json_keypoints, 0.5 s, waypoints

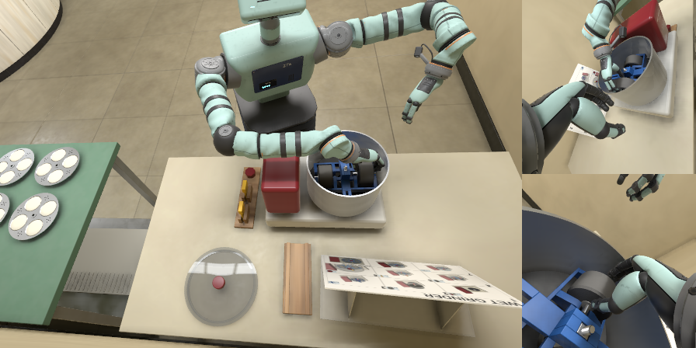R 551 153 187, 5 14 -99, 30 94 14, 38, tips 13 12 104, 16 62 105, 4 63 105. L 486 304 304, 5 3 -100, -53 85 0, 37, tips 13 -14 104, 18 -64 105, 3 -64 106. Base. Camera 959 -200 985, -53 3 -84, 27 95 -13
{"right": {"points": [545.5, 136.5, 305.6, 542.4, 125.3, 182.7, 559.8, 180.3, 191.0], "thumb": [13.3, 11.7, 104.5], "index": [16.4, 62.5, 105.2], "middle": [4.0, 62.8, 105.3]}, "left": {"points": [480.3, 300.3, 424.1, 471.2, 328.1, 304.3, 501.1, 279.7, 304.3], "thumb": [12.6, -14.5, 104.4], "index": [17.7, -64.1, 105.0], "middle": [2.9, -63.9, 105.5]}, "base": [0.0, 0.0, 0.000]}

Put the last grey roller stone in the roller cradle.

{"right": {"points": [546.7, 136.0, 285.7, 545.3, 131.4, 163.8, 559.0, 172.6, 170.0], "thumb": [15.1, 43.4, 94.8], "index": [16.4, 43.3, 99.6], "middle": [3.5, 52.4, 102.2]}, "left": {"points": [479.9, 300.5, 424.3, 470.6, 328.5, 304.5, 500.8, 279.7, 304.5], "thumb": [12.7, -14.2, 104.4], "index": [17.7, -64.2, 105.0], "middle": [3.0, -63.2, 105.5]}, "base": [0.1, -0.1, 0.000]}
